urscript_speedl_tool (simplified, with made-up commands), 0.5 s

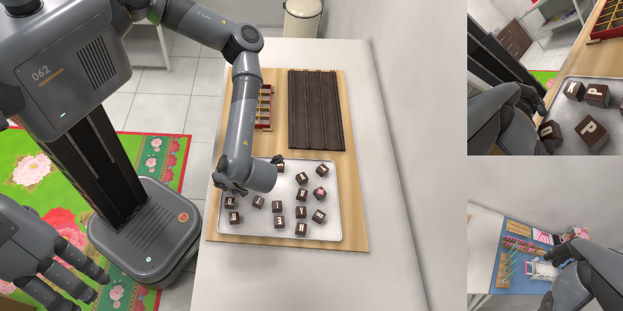R -239 435 130, 0 100 -1, 82 -1 -57, 96, tips 17 -13 122, 29 106 123, 6 107 125, -18 107 121. L -32 856 466, 1 100 0, 77 0 -63, 21, tips 17 -20 108, 26 -72 109, 6 -44 75, -13 -40 66. Camera 890, -3 83 56, 100 3 0

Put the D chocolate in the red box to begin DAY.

right: speedl(in_tool([0.000, 0.000, 0.000, 0.00, 0.00, 0.00]), a=5)
right: rq_move(0)
right: set_thumb([0.000, 0.000, 0.000])
right: set_index([0.000, 0.000, 0.000])
right: set_middle([0.000, 0.000, 0.000])
right: set_ring([0.000, 0.000, 0.000])
left: speedl(in_tool([0.000, 0.000, 0.000, 0.00, 0.00, 0.00]), a=5)
left: rq_move(222)
left: set_thumb([-0.001, -0.009, 0.000])
left: set_index([0.000, 0.018, 0.000])
left: set_middle([0.000, 0.000, 0.000])
left: set_ring([0.000, 0.000, 0.000])
